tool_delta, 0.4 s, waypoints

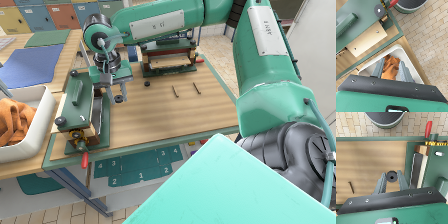R -161 370 399, -1 100 0, -92 -1 -38, 29. L -451 296 320, 0 100 0, -51 0 -86, 40. Base. Head -44 47. Camera 533, 0 74 68, 100 0 0

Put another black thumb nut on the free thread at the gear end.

R527590469499500423471 L500500500500500500500 B500500500
